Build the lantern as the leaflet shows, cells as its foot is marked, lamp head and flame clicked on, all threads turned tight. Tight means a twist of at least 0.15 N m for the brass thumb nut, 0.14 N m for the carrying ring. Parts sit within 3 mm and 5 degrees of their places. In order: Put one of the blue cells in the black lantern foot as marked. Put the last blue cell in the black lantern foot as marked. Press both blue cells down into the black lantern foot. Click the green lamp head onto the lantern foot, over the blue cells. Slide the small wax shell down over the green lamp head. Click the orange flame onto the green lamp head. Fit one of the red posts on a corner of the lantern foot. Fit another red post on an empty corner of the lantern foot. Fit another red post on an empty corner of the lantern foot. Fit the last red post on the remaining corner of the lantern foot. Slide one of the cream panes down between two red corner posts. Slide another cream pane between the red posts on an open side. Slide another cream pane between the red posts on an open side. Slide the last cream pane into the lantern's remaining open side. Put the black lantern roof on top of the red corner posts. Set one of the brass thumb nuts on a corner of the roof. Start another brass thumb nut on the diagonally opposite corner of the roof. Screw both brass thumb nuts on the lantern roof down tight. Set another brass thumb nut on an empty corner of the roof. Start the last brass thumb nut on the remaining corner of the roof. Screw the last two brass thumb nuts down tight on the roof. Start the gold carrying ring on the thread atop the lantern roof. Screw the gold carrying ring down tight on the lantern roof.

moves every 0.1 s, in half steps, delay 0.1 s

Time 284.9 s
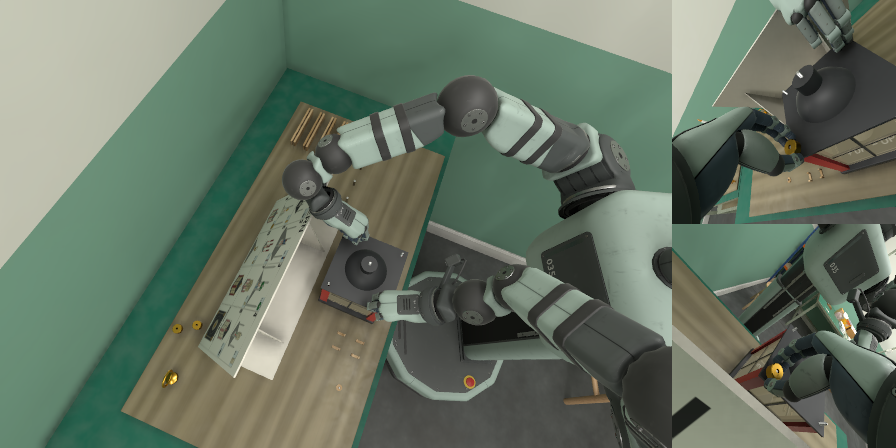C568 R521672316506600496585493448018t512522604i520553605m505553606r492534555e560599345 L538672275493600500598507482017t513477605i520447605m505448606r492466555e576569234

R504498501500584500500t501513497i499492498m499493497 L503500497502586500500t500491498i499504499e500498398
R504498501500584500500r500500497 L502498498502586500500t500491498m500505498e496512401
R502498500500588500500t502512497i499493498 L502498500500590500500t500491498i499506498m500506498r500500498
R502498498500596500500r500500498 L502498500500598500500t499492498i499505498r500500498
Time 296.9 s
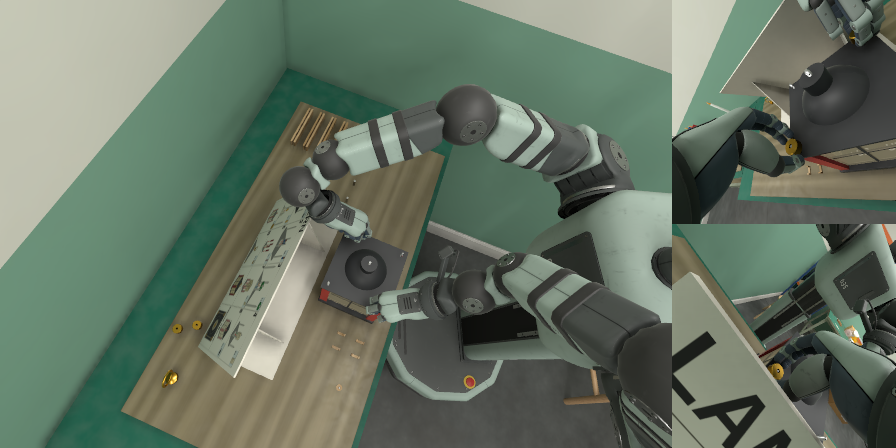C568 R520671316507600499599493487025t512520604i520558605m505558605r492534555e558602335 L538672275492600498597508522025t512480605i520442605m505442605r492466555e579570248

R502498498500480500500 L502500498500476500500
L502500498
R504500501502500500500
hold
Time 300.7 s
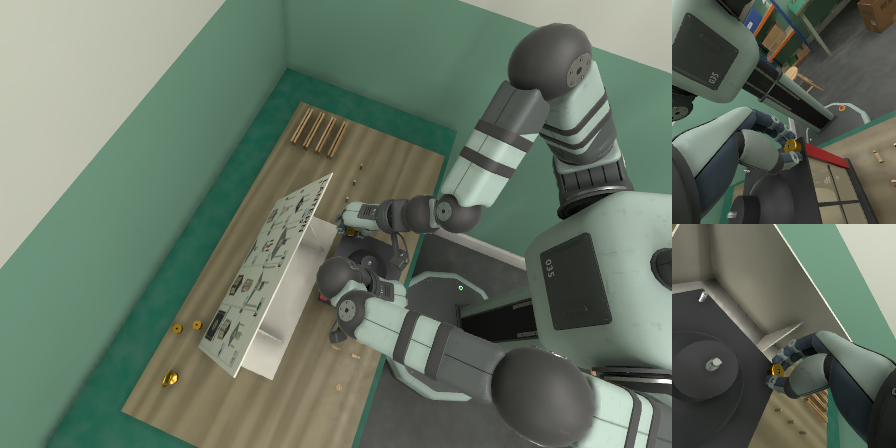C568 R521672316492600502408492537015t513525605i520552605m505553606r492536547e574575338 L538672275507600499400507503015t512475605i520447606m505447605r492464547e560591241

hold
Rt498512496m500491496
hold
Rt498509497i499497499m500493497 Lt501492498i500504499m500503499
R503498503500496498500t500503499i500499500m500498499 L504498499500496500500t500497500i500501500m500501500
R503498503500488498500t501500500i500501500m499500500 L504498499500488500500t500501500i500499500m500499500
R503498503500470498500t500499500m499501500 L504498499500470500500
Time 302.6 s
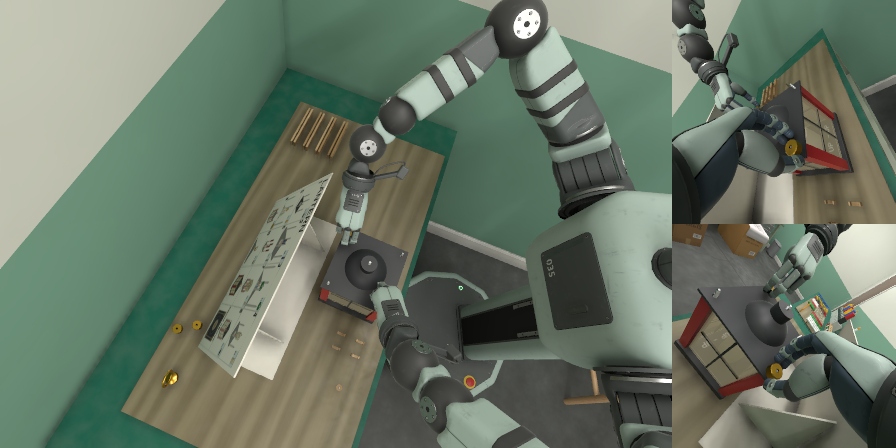C568 R521672316499600493497493400026t513520605i520558605m505559606r492533554e573590368 L538672275498600506532506405026t512480605i520442606m505441606r492466554e573575206

R504500501500400500500r500500501 L502500500500400502500e511470562
R504500501500406498500r500500501 L502498500500406502500e497486569
R502498498500412498500 L500496500500412502500e498488594
R502498498502416500500 L500498500502414500500
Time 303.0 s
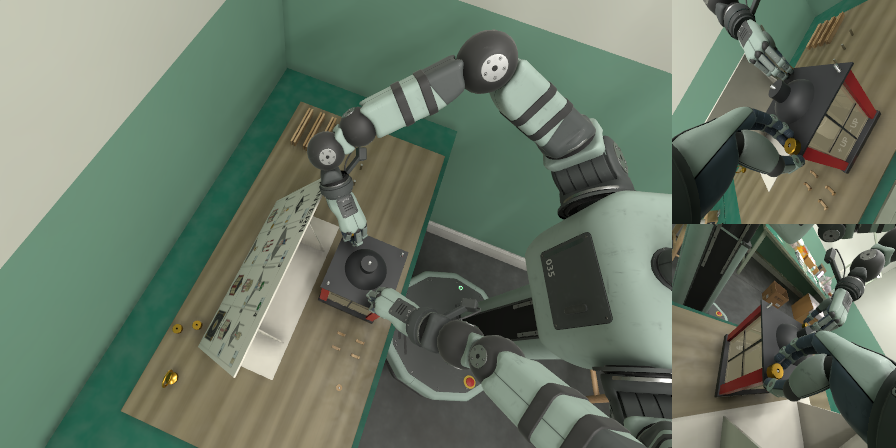C568 R521672316504600494563492423025t513521605i520558605m505558606r492534555e563596352 L538672274494600502586506449026t512480605i520442606m505441606r492466555e575570221

R504498499502418500500 L502498502502416500500e514494628
R504498501500418500500 L502498502500416502500e508510610
R504498499500424500500 L502498500500420500500
R503498497500440500500 L502500498500436500500
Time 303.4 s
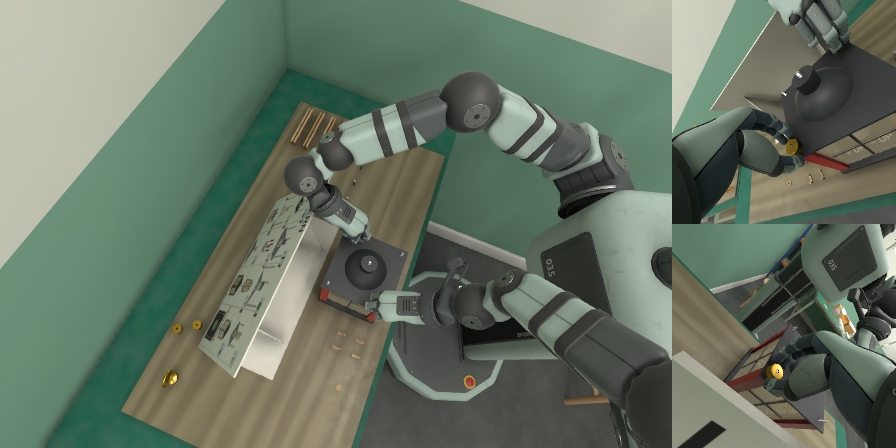C568 R521671317507600497596493472025t513521605i520558605m505558606r492534555e558601337 L538672275493600498600507506026t512480605i520442606m505441606r492466555e578570244

R503498497502460500500 L502498498500458502500
R502500498502480500500 L502498498500480502500
hold
L502500498500498500500
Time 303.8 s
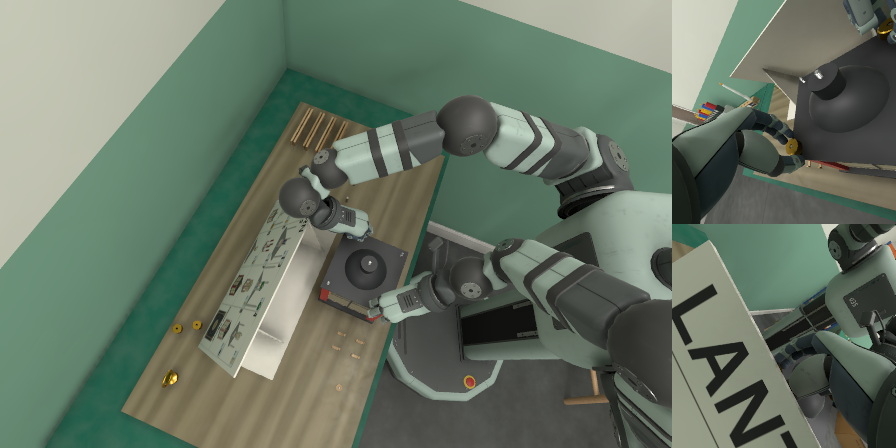C568 R521672316507600500600493497025t513521605i520558605m505558606r492534555e558602333 L538671275492600497594508532026t512480605i520442606m505441606r492466555e579571250

L502500498
hold
R504498499500502500500t500502500i500499500m500497499 Lt500496500i500503500m500503500
Rt500505500i500496500m500494499 L502500498500504500500t500493500i500506500m500506500
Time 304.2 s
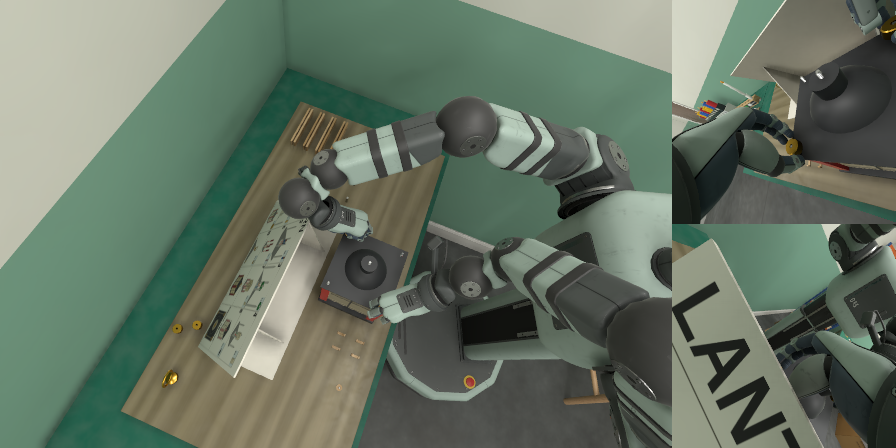C568 R521672316507600500600493496024t513521605i520558605m505557606r492534555e558602333 L538672275493600497594508533025t512479605i520442606m505442606r492466555e579571251

R502500498500506500500 L502500498500508500500i500506500
R502500500500514500500t500502500i500496500m500495500 L502500498500514500500i500507499m500506499
R502500500500526500500t500499499i500496500m500501500 L502500498500524500500t500499499i500502499m500506499
R502500498500548500500t500499500i500496500 L502500498500546500500t500495498i499503499m500501499
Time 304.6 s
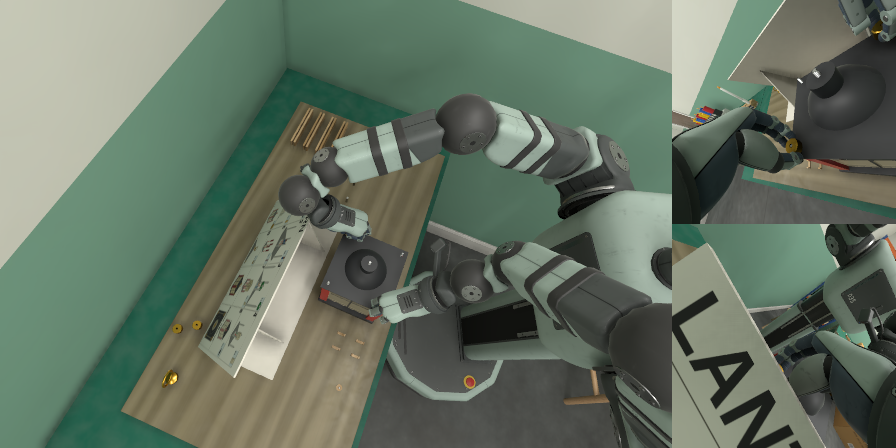C568 R521672316507600499599493486018t513523605i520553605m505553605r492534555e558602335 L538672274492600497597508523017t512477605i521447606m505448606r492466555e579571248

R502500498500566500500t500502500i500501500m500499500 L502500498502568498500t501490497i499505499m500502499
R504498499500578500500t500507499i500499499m500496499r500500499 L502500500502580498500t501486496i499507498m500503498r500500497e479494393
R502498498500584500500t501511497i499497498m500494498r500500497 L502500498502584500500t501488497m500504498e493492396
R502498500500584500500i499495499 L502498500500586502500e502494406
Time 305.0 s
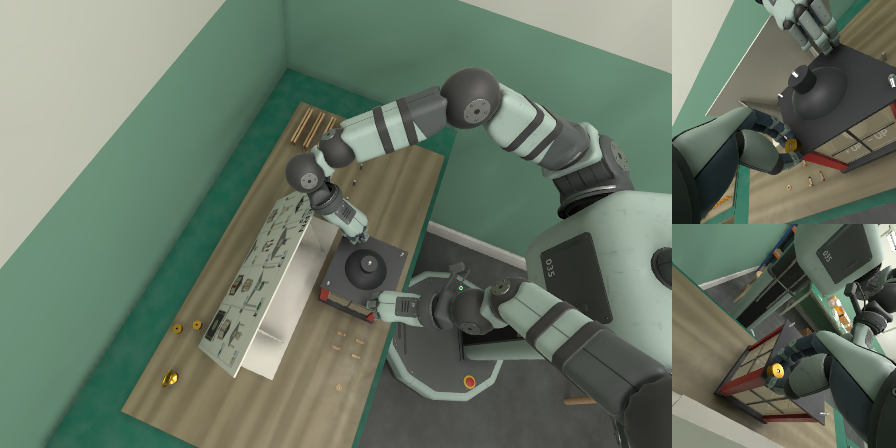C568 R521672316506600496578493438016t512524604i520553605m505552605r492534554e561598348 L538672274494600502595507470015t512475604i520447606m505448605r492466553e576569229

R504498501500584502500 L502498500500586502500r500500498e501504414
R504498499500586502500r500500498 L502496502500588500500r500500498
R504498499500594500500r500500498 L503496503502596500500
R504498499500602500500m500496499r500500498e554482580 L502498500502604500500r500500498
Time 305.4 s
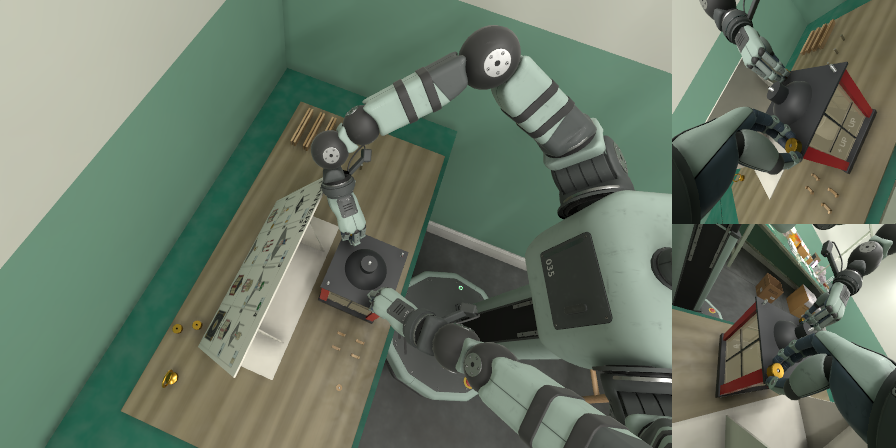C568 R521672316502600493526493404015t511524604i520552605m505552605r492534551e570591364 L538672275496600504559506419015t512475605i520447606m505448605r492466551e575572210

R504498499500606500500t503511497r500500498 L504498501502608500500
R504498501500604502500t503510498m500497499r500500498 L503496503500608502500t502488497i499508498m500504499r500500498
R504498501500604502500t503512497m500496498r500500498 L504496501500608500500t502487497m500505499r500499498
R504498499500606500500t503512497i499495498m500495498r500501498 L504498501500608500500t502485496i498509498m500505498
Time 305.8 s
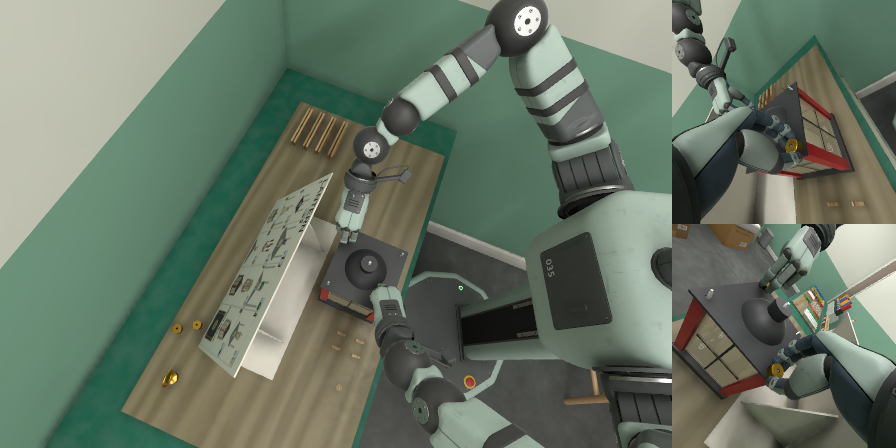C568 R521672316497600493452493412015t512525604i520553605m505552605r492534549e581588376 L537672275501600506486506401015t512475605i521447606m506448605r492466549e568580208

R504498499500608500500t503513497 L504498499500608500500t503484495
R503498497502606500500t503512497i499494498 L506498499500606500500i498509497m499505497r500499499
R503498497502600500500r500501499e472464422 L507498497500600500500m499505498
R503498497502594500500i499493498 L507498497500594498500t502488497i499508498m500504499
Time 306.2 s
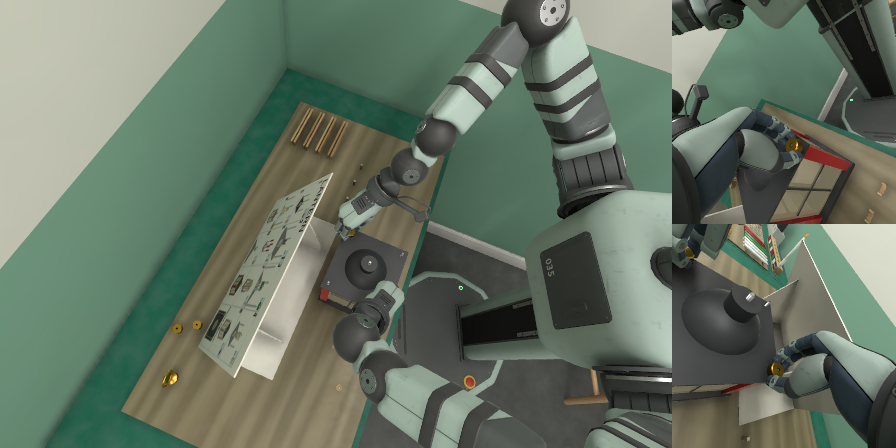C568 R521672316494600497405493469015t512526604i520553605m505553605r492535548e581580367 L537672275505600504422506438014t512475605i520447606m505449605r492465547e561586223

R502500498500590500500 L505498497500588500500t502487496i499508497
R502498498502586502500t502510497i499494498r500501499 L505498497500584500500t502485495i498509497m500505498
R502498498502570502500t502508498i499495499m500496499 L505498497498566500500
R500498498500548500500 L505498497498546500500
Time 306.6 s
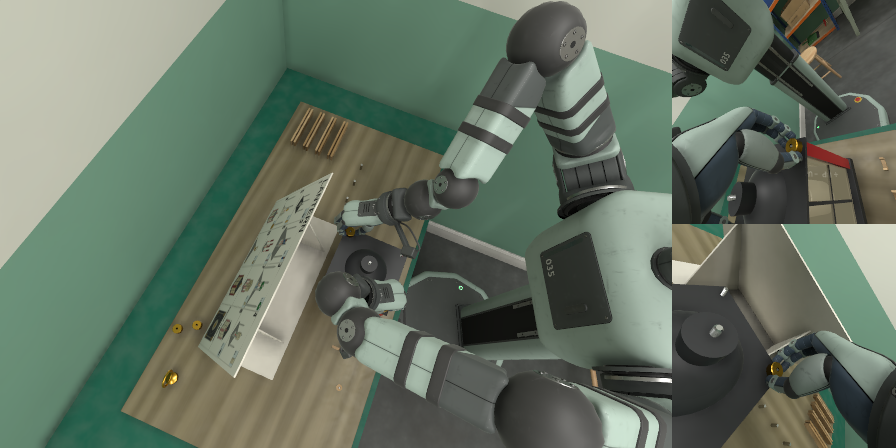C568 R521672316493600502404493526015t513525604i520553605m505552605r492536547e575575343 L538672275507600500401507492014t512475605i520447606m505449605r492464547e559591238

R502498498500526500500 L505498497498524500500i499509497
hold
R502498498500502500500 L503498497500500500500
hold
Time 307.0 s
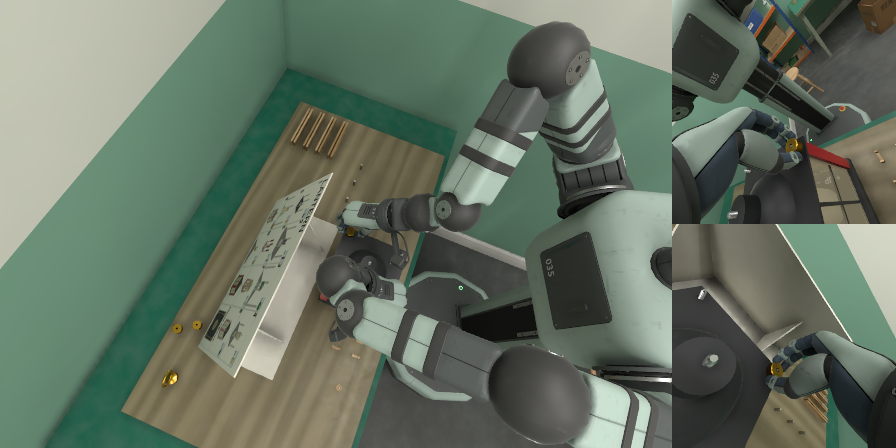C568 R521672316493600502407493537015t513525605i520553605m505552605r492536546e574575338 L538672275507600499400507504014t512475605i520447606m505449605r492464547e559592241

Rt501507498i499496499m500497499 Lt502487497i499508498m500504499
R502498498500498500500t500503499i500498499m500499499 L503498497500494500500t501494499i499503499m500502499
R502498498500492500500t500499500i500501500m500501500 L503498497500490500500t500501500i499500500m500500499
R502498498500476500500 L503498497498474500500i500499500m500499500
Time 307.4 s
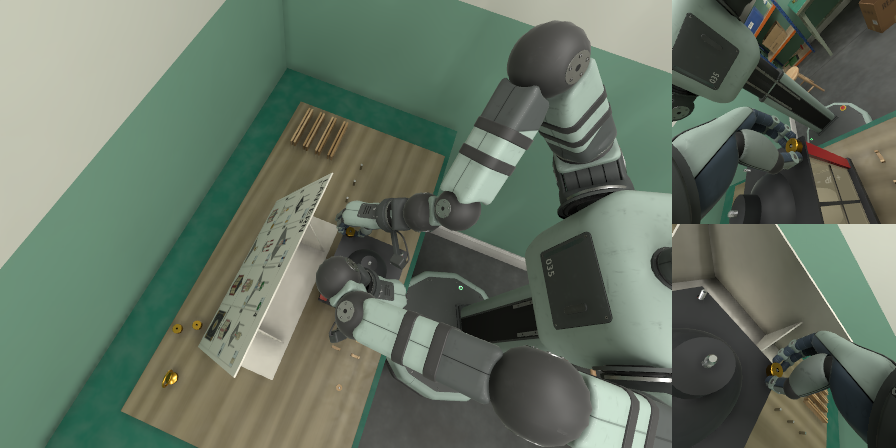C568 R521672316493600502407493535017t513524605i520553605m505553605r492536546e574575339 L538672275507600499400507501016t512476605i520446606m505448605r492464547e559592240

R502498498500456500500i500501500m500501500 L503498497498454500500t500501500
R502498500500432500500t500499500i500501500m500501500e522500585 L503498497500432500500i500499500m500499500
R502498500500416500500t500498500i500502500m500503500e533506602 L503496497500416502500t501502500i500498500m500498500
R502498498500408502500t500496500i500504500m500504500 L503496497500408502500t501504499i500495499m500494499r500501502
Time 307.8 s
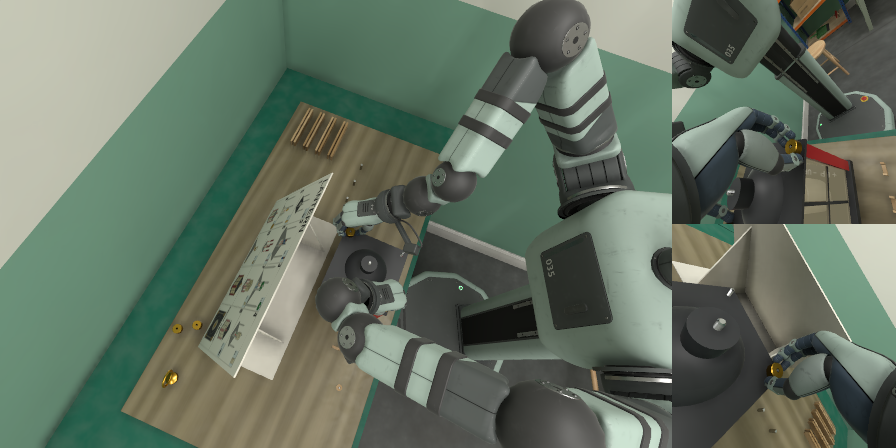C568 R521672316494600499401494492020t513522605i520555605m505555605r492536546e579575355 L538672275506600502410506458019t511477605i520445606m505446606r492464547e560588229

R502498498498404502500t500497500m500504500r500499501 L502498498500406500500t501503499i500496499r500501504
R502498500498400500500t500499500i500502500r500499504 L502498500502402500500i500498500r500502505
R500498502500394500500r500499505 L502498498502396500500t501500500m500499500r500501505
R500498500500390502500r500500505 L503498497500392500500r500500504
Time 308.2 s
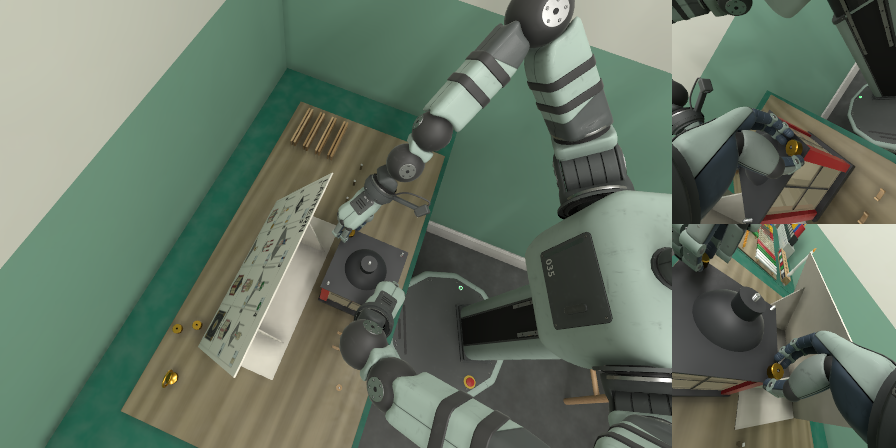C568 R521672316496600494430493429026t513520605i520558605m505558605r492535550e583583373 L538671275503600505460506409026t512480604i520442606m505441605r492466552e566582213

R502498498500388502500r500499505 L503500497500390500500r500500503e536472449
R502498498500386500500 L502500498500388500500
R502500498500386500500r500499503 L500498498500388500500
R502500498500390500500 L500498500500390502500
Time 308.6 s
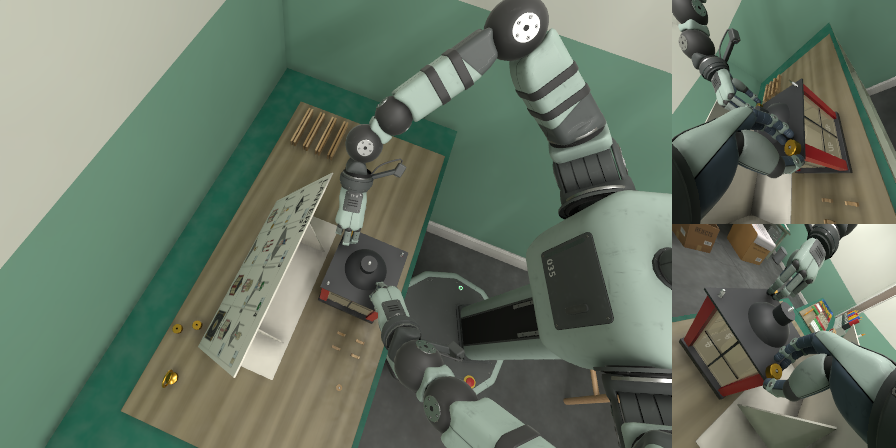C568 R521672316500600493503493400026t513520605i520558605m505558605r492534555e574589367 L538672274498600505537506407026t513480604i520442606m505441605r492466555e573575206

R502498500500398500500 L502498500500398502500e517468561
R504498501500406500500 L504498501500406502500e503482568
R504498499500412500500 L502498500500412502500e499488588
R502498498500416498500 L500498500500414502500e503490613
